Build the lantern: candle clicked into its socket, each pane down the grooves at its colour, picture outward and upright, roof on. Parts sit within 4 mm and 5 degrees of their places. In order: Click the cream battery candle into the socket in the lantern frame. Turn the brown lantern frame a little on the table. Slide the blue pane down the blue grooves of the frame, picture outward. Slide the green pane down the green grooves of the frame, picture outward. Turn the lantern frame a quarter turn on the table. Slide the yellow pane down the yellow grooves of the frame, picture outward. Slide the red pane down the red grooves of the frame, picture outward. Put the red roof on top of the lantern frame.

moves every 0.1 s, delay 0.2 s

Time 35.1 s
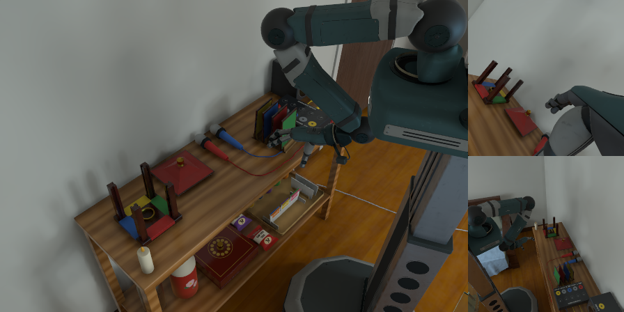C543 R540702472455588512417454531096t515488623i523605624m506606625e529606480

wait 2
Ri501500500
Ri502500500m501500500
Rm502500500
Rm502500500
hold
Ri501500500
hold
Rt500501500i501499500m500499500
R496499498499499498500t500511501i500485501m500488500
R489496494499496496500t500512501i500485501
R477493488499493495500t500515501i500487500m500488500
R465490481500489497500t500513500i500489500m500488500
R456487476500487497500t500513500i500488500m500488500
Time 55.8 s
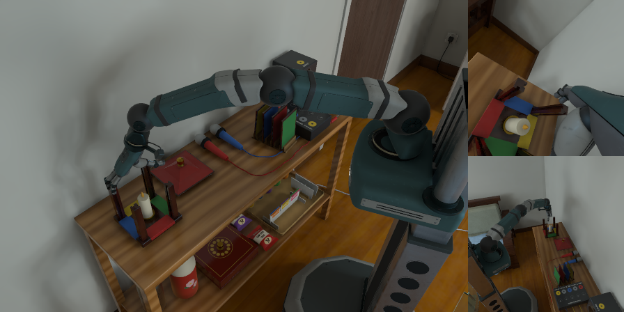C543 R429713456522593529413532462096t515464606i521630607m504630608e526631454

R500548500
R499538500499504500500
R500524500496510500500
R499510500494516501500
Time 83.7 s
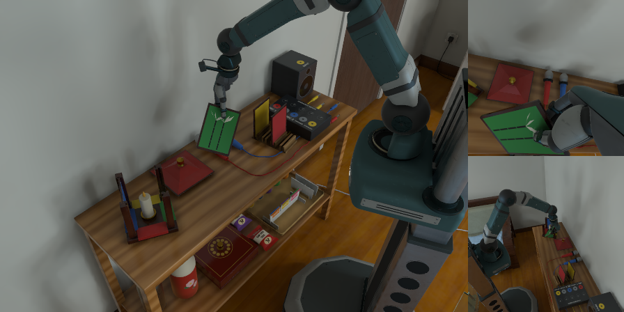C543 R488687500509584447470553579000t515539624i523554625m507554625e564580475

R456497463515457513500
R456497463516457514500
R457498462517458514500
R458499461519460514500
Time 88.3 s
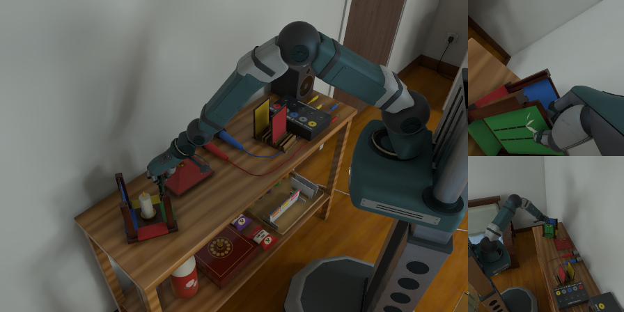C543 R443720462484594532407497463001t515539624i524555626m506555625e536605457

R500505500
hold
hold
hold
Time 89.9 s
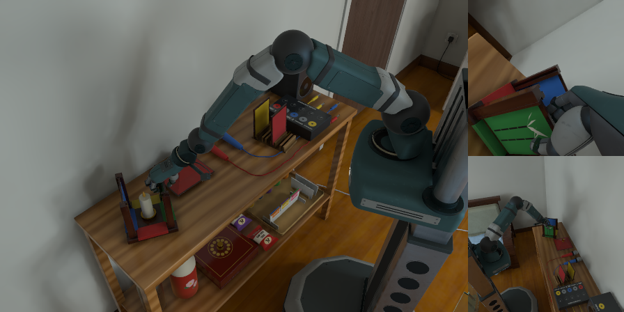C543 R444727461484593532407497463025t515527624i524567625m506566625e534609457

R500492500
R500483500
R500468500499501500500
R499458500497503499500t500494500i500506500m500506500
R495461500491510496500t500482500i500518500m500518500
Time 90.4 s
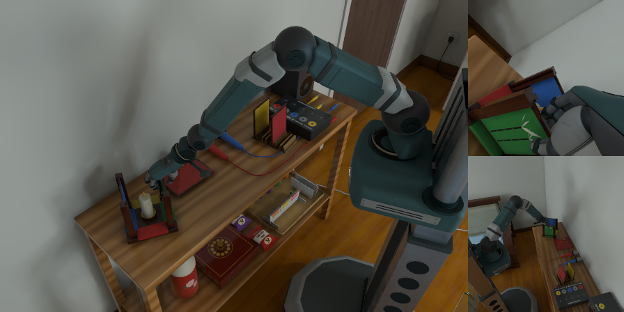C543 R444722461484594532407497463025t515527624i524566625m506566625e535607457

R490471499484518494500t500471500i500529500m500529500
R486483499479525492500t501467499i500530500m500534500
R485490499478529492500t500476498
R486493499478530492500i499510499
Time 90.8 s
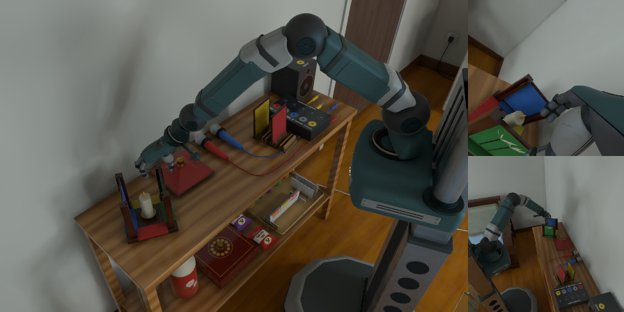C543 R441708460494598519402498480067t515506625i524589626m506588626e540600457

R486493499479531492500t500496499i500504499
R486493499480531491500i500503499
R487494499481532491500
R487494498482533492500
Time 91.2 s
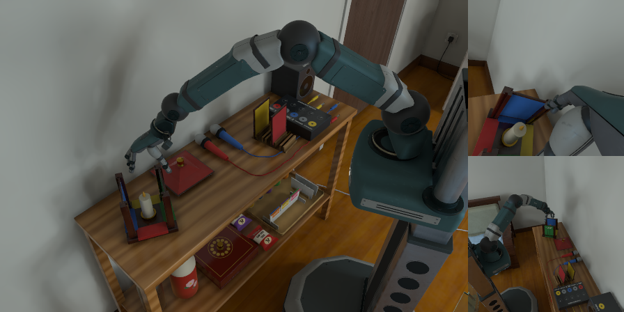C543 R435704458509598483405514527096t515488623i524605625m506606625e536606458

R488496498484532492500
R490503498487528493500
R492511499490523494500
R495516499494514496500
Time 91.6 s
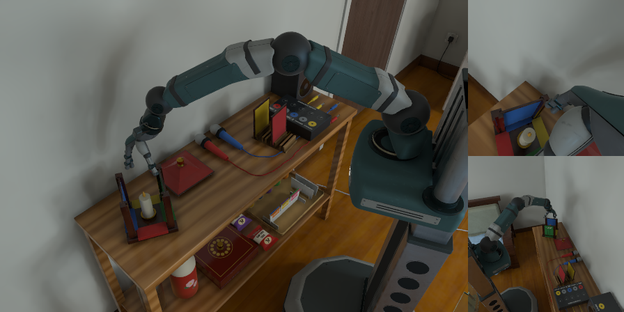C543 R431703456508591460424532557096t515488623i524606624m506606625e533611458

R498516500498506498500
R500511500
hold
R500500500500500501500
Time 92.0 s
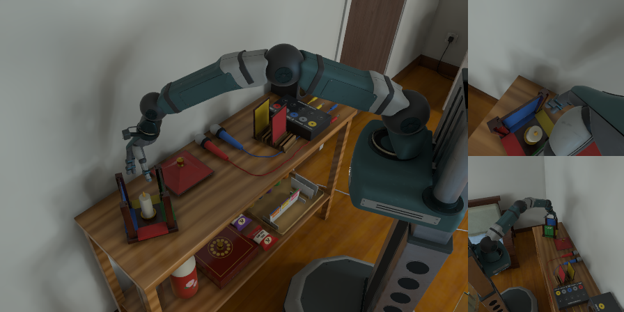C543 R429709456505588452437540567096t515488623i524606624m506606625e530619458

hold
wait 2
Rt500497499i499504498m500502499
Rt499489495i499512493m499509495
Rt500482489i498517489m499516490
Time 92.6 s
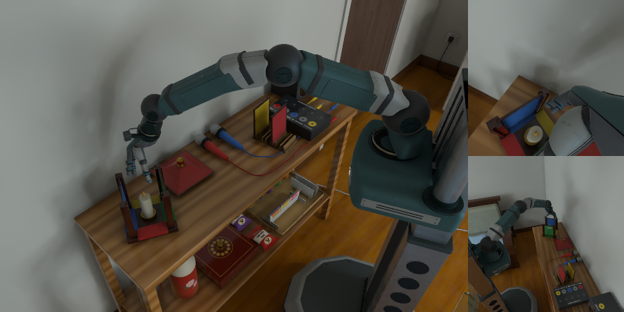C543 R429709456505588452437539567096t515488623i524606624m506606625e529619458

Rt501480486i498522484m498519486
Rt501485488
Rt500492493m499510492
Rt497497497
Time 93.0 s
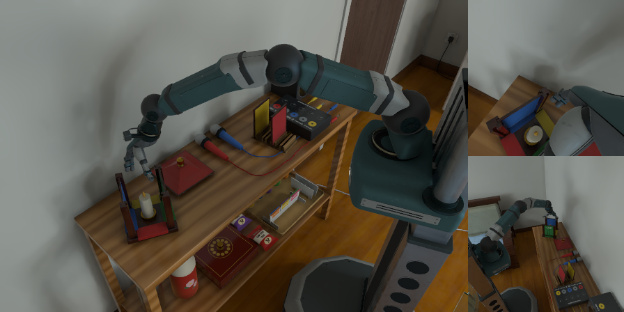C543 R429709456505588452437539567096t516469612i522624613m505623614e529619458

Ri500501499
R500501500t499500499
R500507500t502500499
R500515500
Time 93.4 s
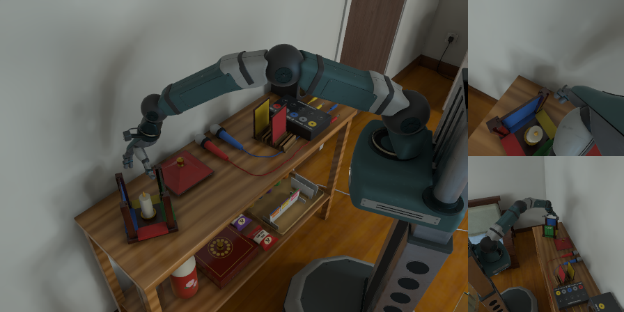C543 R429709456505588452437539567096t513464607i521630607m504630609e529619458

R500530500
R500542500
R500550500
R500548501500499500500
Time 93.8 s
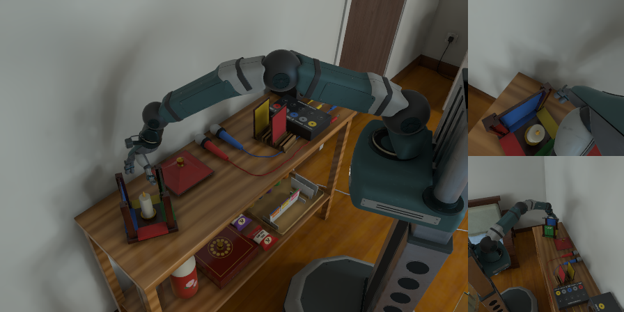C543 R429718456505588452437540567096t515464606i521630607m504630608e528622459

R500538501502496500500
R500524501503491500500
R499511500505486500500
R500503500506482500500
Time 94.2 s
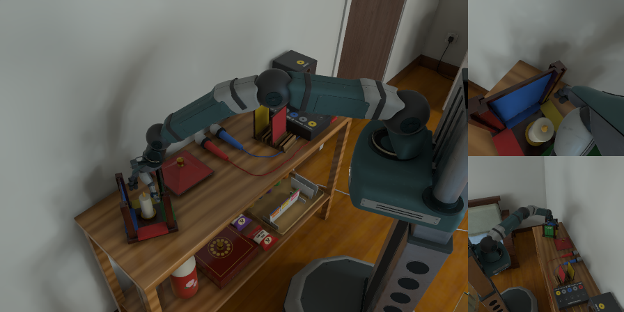C543 R429735456507588454434539565096t515464606i521630607m504630608e525635459

R499499500507480500500
R500500500507479500500t497500500
R499500499507479500500t495499499i504501499
R498499498508478500500t493499499
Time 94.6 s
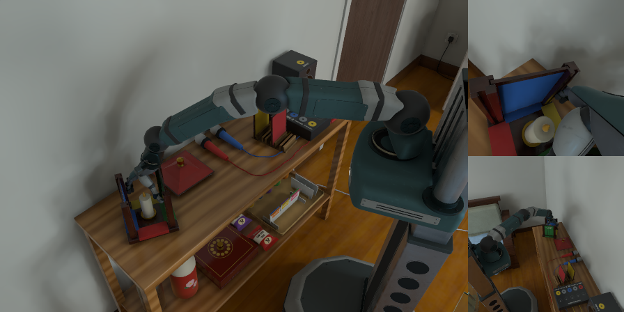C543 R429737457518592465421534550096t520464607i518628608m504630608e524640459

R498499496508478501500t491499499i506504497
R498499495508477501500t490499499
R498499495508477501500t489500499i507506496
R498499496508477501500i507507496
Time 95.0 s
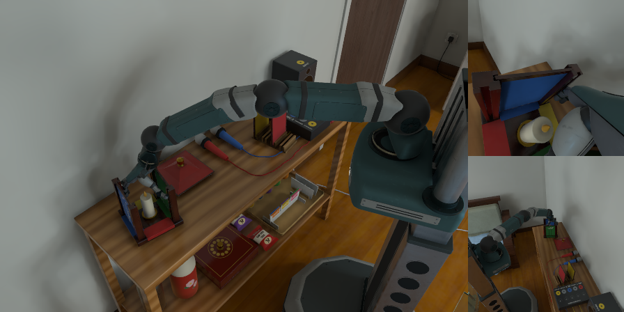C543 R430737458526594480410531529096t520463606i518626609m504630608e524643459

R498499495508477500500t489500499i507507495
R498499494508477500500
R498500494508477501500i506506495
R498500494508477501500t492499498
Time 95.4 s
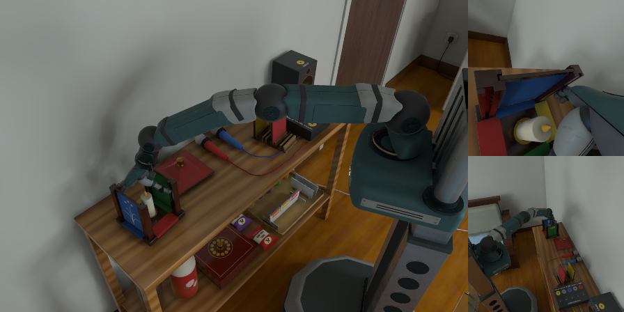C543 R430737459530595499405530505096t516464606i521629608m504630608e524645458

R498500494508477500500t492499498
R499500494508477500500
R499500493508477500500
R500500494508477500500t493497497
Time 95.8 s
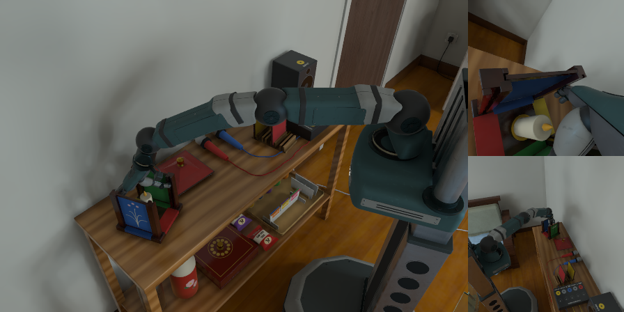C543 R429737459528595517407531479096t514465607i522631606m504630608e524648457

R500500495508477499500
R501500496508477499500t494496496i503500500
R501500497508477499500i503499501
R502500497508477499500t493496495i503498502
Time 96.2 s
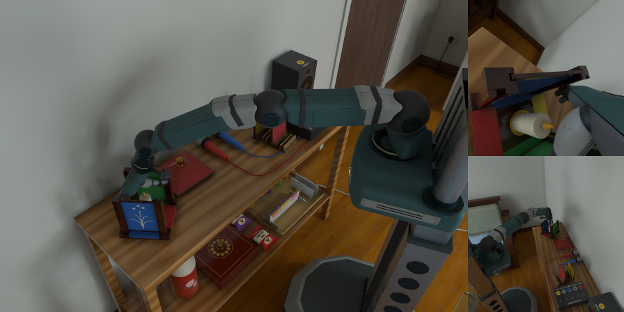C543 R428737459520592533416534457096t513466608i522634604m504630608e524648455

R501500498507480499500t494495495i503498502
R501500498505484499500t495496495i503498501
R501500498503490499500i503499501
Rt495497496i503499500
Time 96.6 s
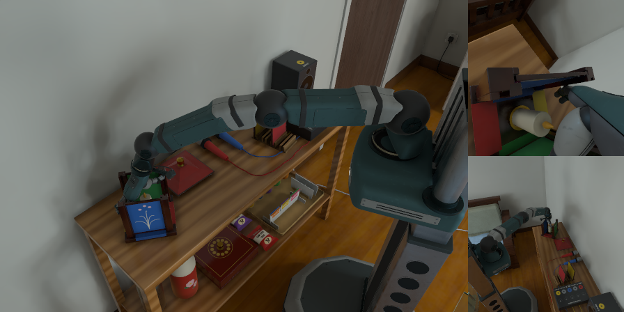C543 R428737459509588546430538440096t514464606i522631606m504630608e524647454

R501499498500501499500
R501496499498505500500t497497497i502500500
R500489500497509500500t499497497
R500481500496510500500t503498500i499501500
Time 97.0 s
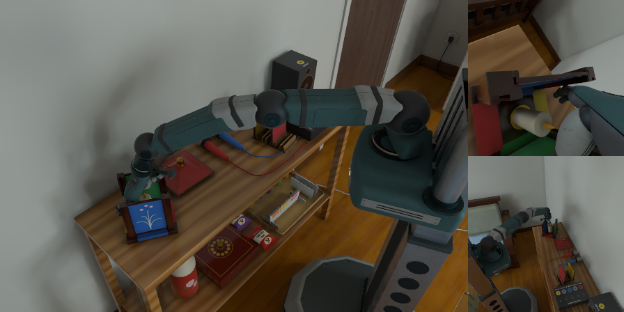C543 R428737458509588546431539439096t510463605i524629607m504630608e524647454

R500469500497507500500t505500501i497500500
R500459500499503500500
R500454500
R501458500t501501501
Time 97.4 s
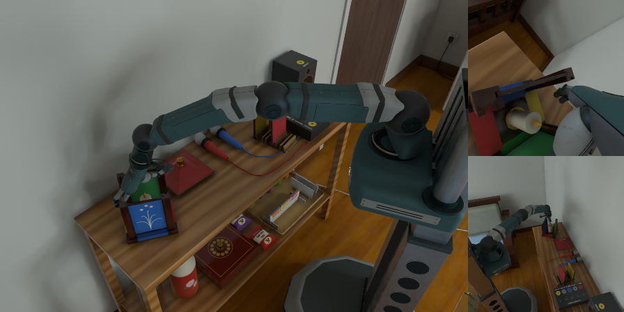C543 R428727458513590542425537445096t514463606i522630607m504630608e524641454

R500469500
R500481500
R500491500
hold
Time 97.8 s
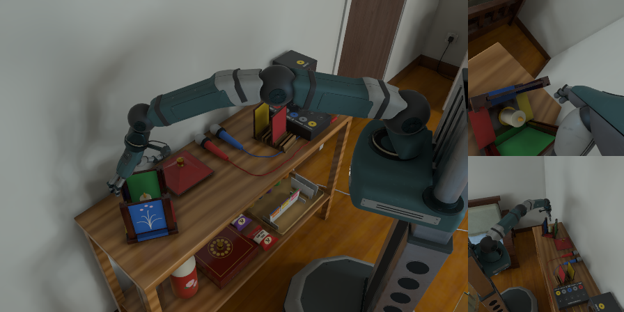C543 R428712458513590542425537445096t515464606i521630607m504630608e526630454

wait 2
Ri500499501
Rt500505505i501494506m500497503
Rt502512510i502488511m501489509
Rt502518514i502481514m502484513
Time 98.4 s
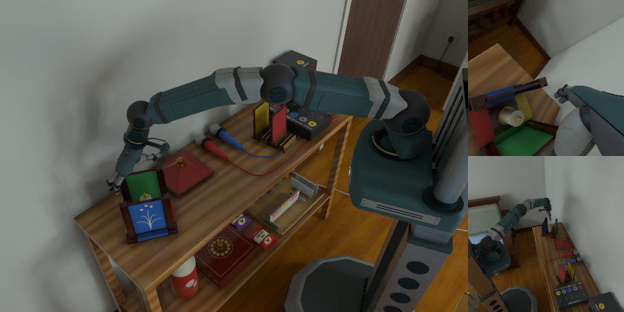C543 R428711458514590542425537445096t515464606i521629607m504630608e526629454

Rt501519512i502482512m502480513
Rt501514507i501487507m501485509
Rt498508503
hold
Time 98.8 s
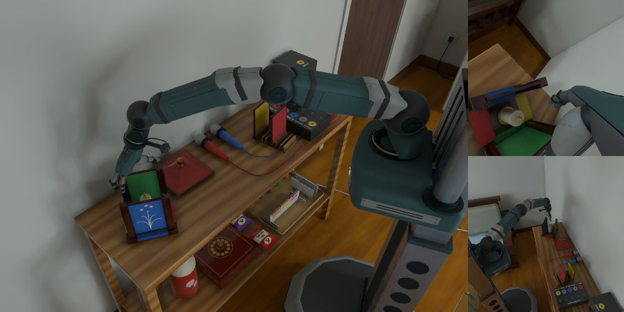C543 R428711458514590542425537445096t517480620i523613621m506616621e526629454

hold
hold
hold
hold
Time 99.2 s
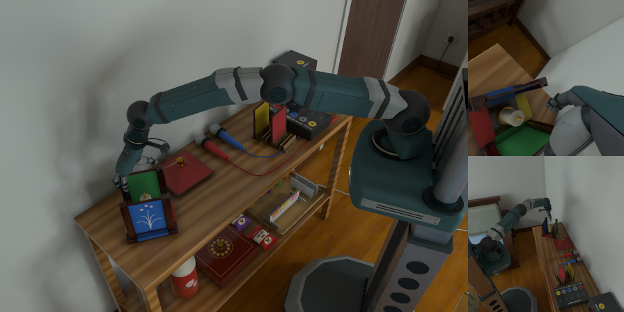C543 R428711458514590542425537445096t515488623i524606624m506607625e526629454

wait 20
R500499501t500502501i500498501m500499500
R501493501t500517502i500484502m500488500
R502486503500501500500i500485501
R510480511500503501500t500513500i500488500m500488500
R518480521499505502500t500508499i500492499m500488500
R528488531499508503500t500510500i500489500m500488500
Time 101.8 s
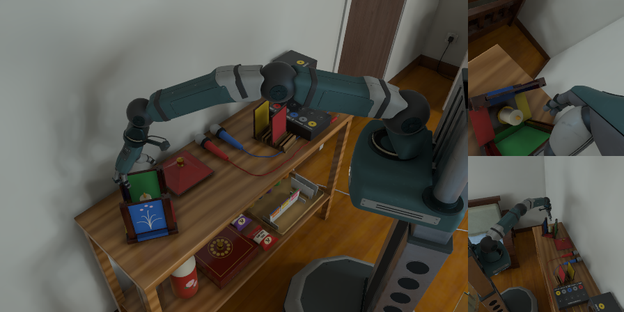C543 R428708459514590541425537446080t515501625i524593626m506598625e527627454

R535498538499511504500t500514500i500488500m500488500
R538504542499512504500t500512500i500488500m500488500
R538505543499512504500t500510500i500488500m500488500
R538506543499512504500t500509500i500488500m500488500
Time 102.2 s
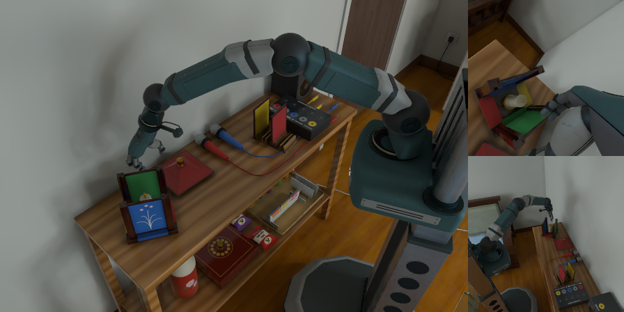C543 R438703470514591539418533454055t515513625i524581625m506584625e534610460

R538506543499513504500t500509500i500488500m500488500
R538505543499513504500t500509500i500494500m500495500
R538505544499513504500t500504500i500496500m500494500
R538505544499514504500t500500499m500499500
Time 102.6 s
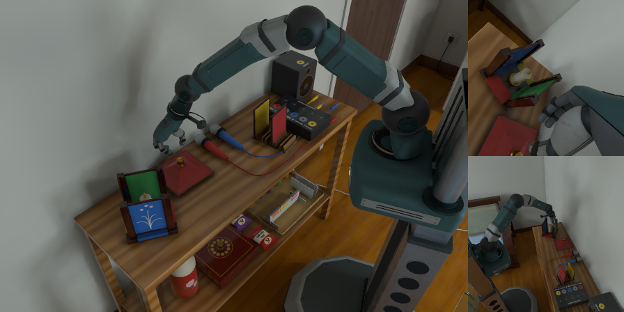C543 R454706487515593535409526469029t515524625i524567626m506569626e542598467

R539506544499514504500t501510497i499493498m500493498
R538505543500514504500t500501500i500499500m500499500
R538505544500514504500t501512497i499494498m500494498
R539506544500515504500t502519493i499491497m500490496
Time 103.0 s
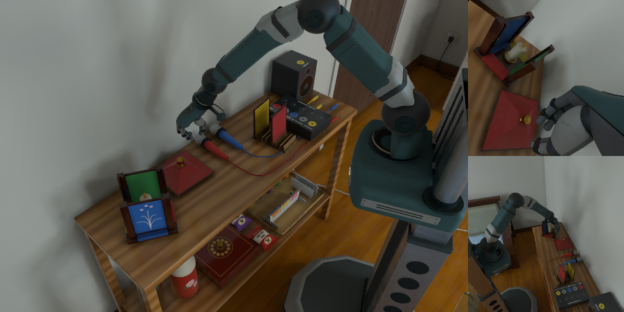C543 R469708504515594530403520487019t515530624i524562625m506564625e550592474

R539506545500515504500t500497501i500503501m500501501
R539505544500515505500t499491503i501506502
R539505544501515505500m500507503
R539505544501515505500
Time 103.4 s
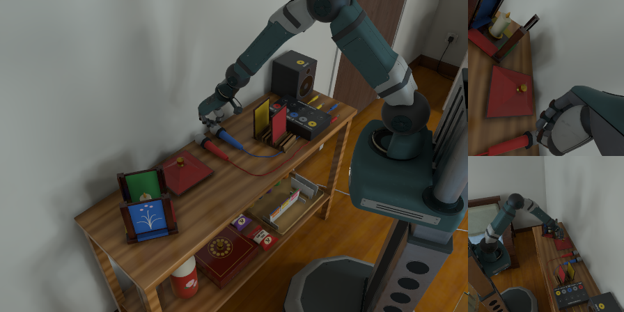C543 R484710522515595526401514507000t516544620i523556623m506556623e556589482

R539505544501515504500
R539505544501515504500
R540506543501515504500
R540506543501515505500
